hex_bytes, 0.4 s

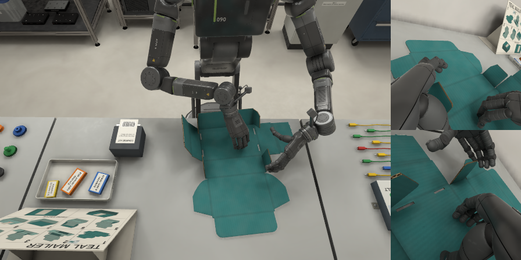R 165 864 477, 0 100 1, 52 1 -86, 59, tips 15 10 124, 21 83 125, 4 84 125, -12 83 122, -28 85 109. L 263 810 401, -84 49 24, 24 -5 97, 96, tips 15 36 106, 21 -130 107, 4 -130 108, -13 -130 104, -30 -123 86. Base. Camera 1740, -1 86 51, 100 2 0

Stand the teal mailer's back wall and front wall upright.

87D8349068008008006A18008008008008008008017F28018008008008008008007818BE8C281D83580D000800800800800800800800800800800800800800800800800800800
